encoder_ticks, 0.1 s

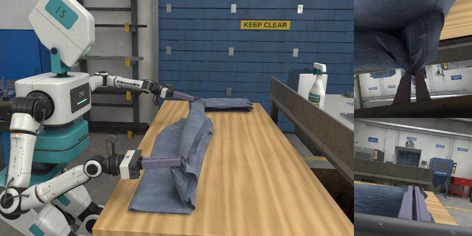R joints -1 28 11 119 -153 24 5, 590 -365 126, 99 5 10, 5 -100 0, 4. L joints 103 93 -107 113 31 -16 58, 592 446 159, 97 -10 -21, 10 99 0, 10. Torso joints 216. Base. Camera 682 -1308 517, -10 96 -26, 99 10 1
2035,2372,2176,3402,303,2318,2110,4,3215,3112,833,3328,2404,1870,2711,10,216,0,0,2048

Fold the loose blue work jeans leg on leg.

2037,2372,2175,3405,303,2319,2110,3,3215,3114,833,3330,2401,1867,2712,5,216,0,0,2048
